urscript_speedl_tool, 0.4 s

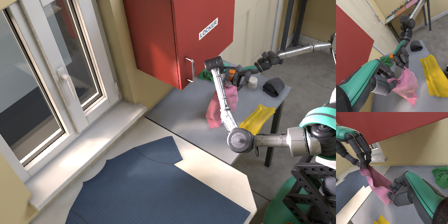R 225 1225 1260, -42 55 -72, -87 -1 49, 0, tips 15 43 123, 21 55 125, 4 54 124, -12 50 122, -28 52 109. L 153 1128 1203, 4 100 -1, -33 1 -94, 0, tips 15 -41 123, 21 -55 125, 4 -55 125, -12 -51 122, -28 -53 109. Base. Camera 2169, -7 73 68, 100 9 0

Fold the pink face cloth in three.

speedl(in_tool([0.050, -0.001, -0.065, -0.07, -0.45, -0.02]), a=5) # right
rq_move(255) # right
set_thumb([0.000, 0.000, 0.000]) # right
set_index([0.000, 0.000, 0.000]) # right
set_middle([0.000, 0.000, 0.000]) # right
set_ring([0.000, 0.000, 0.000]) # right
set_little([0.000, 0.000, 0.000]) # right
speedl(in_tool([-0.011, 0.038, 0.050, 0.02, 0.17, -0.21]), a=5) # left
rq_move(255) # left
set_thumb([0.000, 0.000, 0.000]) # left
set_index([0.000, 0.000, 0.000]) # left
set_middle([0.000, 0.000, 0.000]) # left
set_ring([0.000, 0.000, 0.000]) # left
set_little([0.000, 0.000, 0.000]) # left
set_base([0.000, 0.000, 0.000])
